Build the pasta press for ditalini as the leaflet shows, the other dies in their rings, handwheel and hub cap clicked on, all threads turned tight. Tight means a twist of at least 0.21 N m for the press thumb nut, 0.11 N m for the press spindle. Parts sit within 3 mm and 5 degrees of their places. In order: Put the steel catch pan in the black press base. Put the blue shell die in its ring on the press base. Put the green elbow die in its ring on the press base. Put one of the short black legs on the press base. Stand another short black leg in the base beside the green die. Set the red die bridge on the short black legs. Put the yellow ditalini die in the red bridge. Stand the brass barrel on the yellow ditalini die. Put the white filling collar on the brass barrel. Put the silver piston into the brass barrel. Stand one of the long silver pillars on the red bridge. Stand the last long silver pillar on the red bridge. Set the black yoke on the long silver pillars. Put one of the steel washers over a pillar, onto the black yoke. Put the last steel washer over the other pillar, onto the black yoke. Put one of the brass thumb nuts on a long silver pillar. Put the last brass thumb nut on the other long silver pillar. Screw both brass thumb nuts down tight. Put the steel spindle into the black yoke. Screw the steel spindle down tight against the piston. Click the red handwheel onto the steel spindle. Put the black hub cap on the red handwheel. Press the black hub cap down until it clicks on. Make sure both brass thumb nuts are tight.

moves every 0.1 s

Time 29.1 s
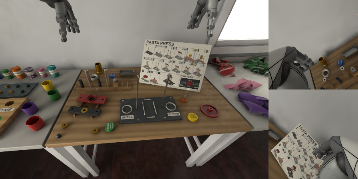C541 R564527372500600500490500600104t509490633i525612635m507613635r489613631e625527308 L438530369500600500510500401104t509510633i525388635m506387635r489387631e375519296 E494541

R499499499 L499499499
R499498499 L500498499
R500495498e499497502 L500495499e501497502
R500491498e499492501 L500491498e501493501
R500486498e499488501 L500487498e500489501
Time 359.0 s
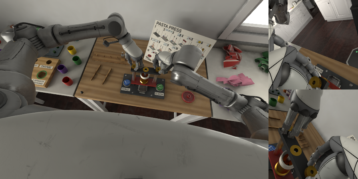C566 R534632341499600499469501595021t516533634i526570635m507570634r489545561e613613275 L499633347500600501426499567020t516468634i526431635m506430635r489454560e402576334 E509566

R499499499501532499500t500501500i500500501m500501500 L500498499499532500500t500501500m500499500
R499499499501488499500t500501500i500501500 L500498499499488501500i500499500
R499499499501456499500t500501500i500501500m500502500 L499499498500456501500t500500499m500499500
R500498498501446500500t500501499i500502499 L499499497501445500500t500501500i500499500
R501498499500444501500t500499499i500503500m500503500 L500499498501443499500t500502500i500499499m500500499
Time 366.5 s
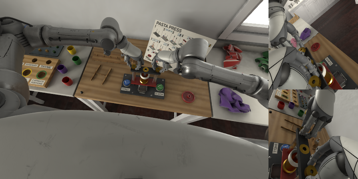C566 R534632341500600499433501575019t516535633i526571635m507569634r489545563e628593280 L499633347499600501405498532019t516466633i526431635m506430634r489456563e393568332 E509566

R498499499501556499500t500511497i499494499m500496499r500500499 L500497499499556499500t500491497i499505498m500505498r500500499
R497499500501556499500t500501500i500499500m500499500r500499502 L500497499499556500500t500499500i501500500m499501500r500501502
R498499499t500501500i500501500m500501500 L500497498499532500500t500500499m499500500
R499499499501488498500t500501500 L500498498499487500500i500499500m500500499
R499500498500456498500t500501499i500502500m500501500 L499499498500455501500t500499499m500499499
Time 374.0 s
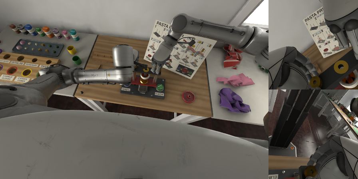C566 R535633341500600500432500427019t516534633i526569635m506568634r489544567e615565309 L500633346500600500477500403019t516466634i525430635m507432634r490457568e410610314 E509566

Rt503532487i497484495m500485494r500500497 Lt503471488r500500497
R500499498500506500500t502526491i498487496m500490496r500501497 L501499499500507500500t502476491i499512497m499510496r500500497
R500499498500527500500t501520493i499491497m500493497r500501497e519499485 L501499499500527500500t501479493i499510497m499509497r500499497
R501499497500547500500t500515495i499493498m500495498r500501497 L500499499500546500500t501481493i499509497m499507497r500499497
R501500497500555500500t500512497i499494499m500496499 L500499498500555500500t501483495i499508498m500505498r500499497
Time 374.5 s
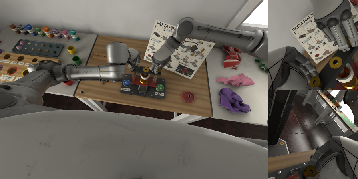C566 R535633342501600500410501456020t516533634i526569635m506569635r489545562e623564304 L499633347499600500445500417019t516466634i525430635m506432634r490456563e400602316 E509566

R501500498501556501500t500512496i499494498r500501498 L500499498500557499500t500485495i499507498
R500499497501554501500t500516496i499492498m500493498e523528463 L500499499499555499500t500484495i499509498r499499499
R500499497501553501500t500517495m500492497r500502499 L500499499499554499500t500484495m500506498r499498499
R500500498501554501500t501521493i499491497m500491496e501556466 L500499499499554499500t500482494i498511497m501507497
R500499499502554501500t501515495i499494498m500492497 L500499499499553499500t500485496i498509498m501506498
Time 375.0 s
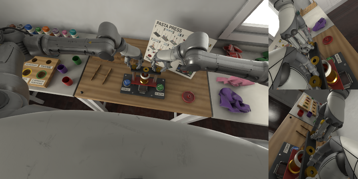C566 R535633341501600499414502552020t516533634i526568635m507570635r489547560e632579285 L499633347499600501400499503019t516466633i526429635m505432634r489454560e390572328 E509566

R499499499502555500500t500505498i499498499m500497499r500499500 L500499498499554500500t500495498i500503499m501502499r500501500
R499499499501549500500t500499500i499501500m499500500 L500498496498549500500t500501500i500501500m500499501r500501501
R500499499501511500500t500499500i499501500 L499498494498511500500i500501500m500497501
R499499498501470499500t500499500i499500500m500501500 L498499495500470501500t500501500i500500499m500498500
R499499498501450499500i500501500m500502500 L498500495500450501500t500501500i500499500m500498500e471527475
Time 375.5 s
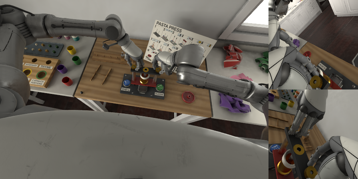C566 R534633341500600500439501580024t515531634i526570635m506571635r489546560e628592281 L499633347499600501408499538023t516468634i526428636m505430635r489454561e395563334 E509566

R500499499500446500500t500498500i500501500m500503500 L499499496500447499500i500498500m500499500e474549467
R502499501499446500500m500502500 L500500498500446499500i500499500m500500499e486557467
R502499502499447501500t500499500 L500500499501446499500
R501498502499446501500e482467536 L501500499501445499500i500501500
R500497500499444501500i500501500m500499500r500498508 L501499499502443499500t500501500m501498500r501502507
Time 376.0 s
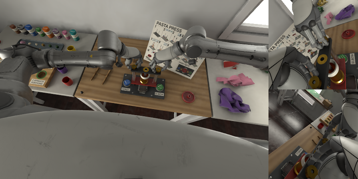C566 R535633341501600501400501494027t515529634i526572635m506573635r489546560e630565296 L499633346500600499416499445025t515469634i526427635m505428634r489454561e391591319 E509566

R499497499499443501500t500503501m500495500r500498511 L501498499502442500500t500502501i500504500m501498501r501502510
R498497499499446501500 L501498499501445500500t501488497i499507498m501504499r500501508
R498498499499480500500t500501500m500499500 L500498499501480500500t503468488i498515495m500515495r500500501
R499499498499524499500t500507498i499496499m500497498e514498488 L500499498502524501500t500501500i500499500m500500501r500500501e477478506
R501499497500549499500t501518494i499491498m500492496r500500497 L499498499502548501500t500491498i499503500m500502500
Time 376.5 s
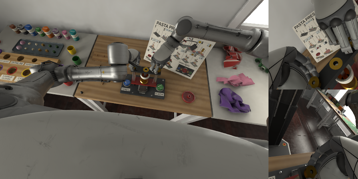C566 R534633341501600500414501449023t515532634i526572635m506570635r489544571e621564305 L500633346500600500450500413021t516468634i526431635m506431634r489456569e401604315 E509566

R501499498500556500500t503528489i498485496m500487494 L499498499500555500500t503472490i498513496m500510496r500500499
R500500497500555501500t504535484i498483494m499483492r500500497e527521463 L499498500499555499500t505458479i497523491m499519490r500500497
R499499496501554502500t503533485m499484493r500500497e518540461 L499498500499554498500t504462482i497520492m500518491
R499499497501554502500t504534485i497484495m499483493r500500497e506552464 L498498502500553499500t503468485i498516494m500516493r500500497
R499499500502554501500t503531487i497488496m500483493 L499498504500553499500t502471488i498514495m501515494r500500497e515446532
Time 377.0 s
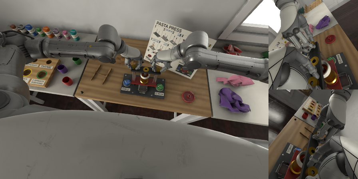C566 R534633341501600499410501544018t516535633i526567634m506571635r489544566e633577287 L499633346499600500400499495015t516463633i525436633m505428634r489457567e389574328 E509566

R499499501502555500500t501515496i499495499m500490497r500501500 L500498506500554499500t501487496i499504499m500509497r500500499e527462530
R499499502501556500500t500499500i500501500m500498499r500500502 L501497506499555499500t500501500i500496501m500503499r500500502e538479528
R500499502501531500500t500499500i500501500m500499499 L503497504499530499500t500502500i500496501m500502499
R501500501501489500500t500500499i499502499m500500499 L504497504500489500500i500496500m500502499
R502500500501461500500t500501499 L502499501500461501500t500500499i500498500m500501499
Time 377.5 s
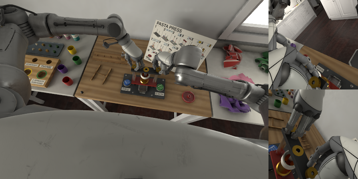C566 R534633341500600499448501585023t515530634i526569634m506571634r489544567e627594281 L499633347500600500412500548022t516467633i526430635m505427634r489456568e398563335 E509566

R501498498500453500500i500502500m500501500 L500498498500453500500t500500499m500499500
R500498498500452500500 L500499496500452499500t500499500m500499500e478534475
R500498500500451501500 L500499496501452499500m500501500e487550472
R500497501500464501500t500501500m500499500 L500499498501463499500t499504501i500497501m501499501r500500503e495542479
R500496501500483501500i500499500 L500499499501482499500t500500501i499499501
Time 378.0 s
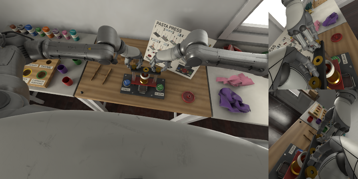C566 R535633341501600501402500521024t515531633i526571634m506572635r489544567e633569291 L499633347500600499405500470024t515469633i526429635m506427634r489457569e389579324 E509566

L500500499501495500500t500495499i499502500m501501500r500499500
Rt500500501i499502501m501501501r500500503 Lt500501500i499500500m501499500r500500501
Rt499497501i499503501m501498501r500500504 Lt500501500i501500500m500503500
Rm500496501 Lt500502501m500504501
Rm500495500 Lt500501500
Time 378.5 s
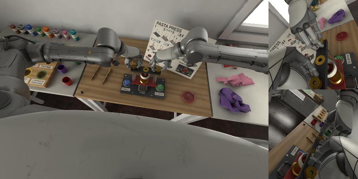C566 R534632341500600500401500517027t515529634i525573635m507570636r489544571e632567292 L499633347500600500406500465025t515470634i526428635m507429635r489457571e388580323 E509566

Rt501512498i499495499m500495498 Lm501500500
Rt503532489i498485496m499487493r500500497 Lt502480494i498510497m500509496r500500498
Rt506546477i497477491m499479488 Lt504462484i497519493m499518491r500500497
Rt504537483i498483494m499482491r500500497 Lt506454475i496525490m498524488r500500497
Rt504535484m499484492r500500497 Lt505461481i497521492m499518491r500500497
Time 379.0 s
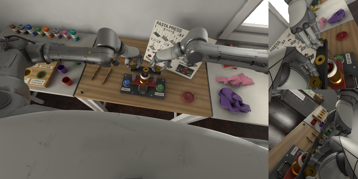C566 R534633341500600500401500517018t516534633i525570634m508567634r489544568e632567292 L499633346500600500406500465018t516466633i526430635m505433634r489457568e388580323 E509566

R499499497500508500500t504539481i498481493m498481491r500500497 L500499498500509500500t505458478i496523491m501518491r500500497
R499499497500522500500t505543477i498479492m499479489r500500497 L500499499500522500500t505456476i496525490m503518491r500500497
R499499497500531500500t506545475i497478491r500501497 L501499498500531500500t505457476r500500497
R499500497500534501500t505544476i496479492r500501497 L501499497500533500500t505457476r500499497
R498500496500535501500t505543477i496480493m497480490r500501497 L500499496500534500500t505456476r500499497
